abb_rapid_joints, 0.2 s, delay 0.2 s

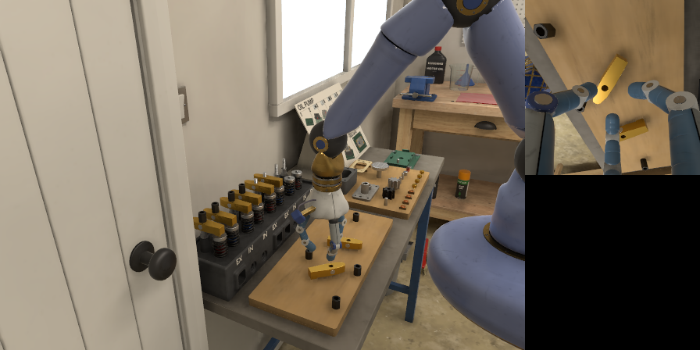R joints -39 31 -24 121 21 33 45, 429 122 89, 0 -1 -100, 71 -71 0, 41, tips 0 -28 147, 25 14 146, -25 14 146. Torso joints 579. Base. Camera 141 823 594, 49 -77 -40, -85 -52 -3
MoveAbsJ [-39.3,30.5,-24.3,120.6,21.3,33.5,44.9], vmax, fine, tool0;
g_MoveTo 40.9;
Set_thumb [0.0,-28.3,146.7];
Set_index [25.0,14.3,146.1];
Set_middle [-24.6,14.2,146.3];
Set_torso [579.0];
Set_base [0.0,0.0,0.0];

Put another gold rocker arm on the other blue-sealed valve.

MoveAbsJ [-35.7,35.8,-20.2,120.4,25.1,28.4,41.7], vmax, fine, tool0;
g_MoveTo 43.7;
Set_thumb [0.0,-30.2,146.7];
Set_index [25.5,14.9,146.6];
Set_middle [-25.1,14.7,146.7];
Set_base [0.1,-0.1,0.0];
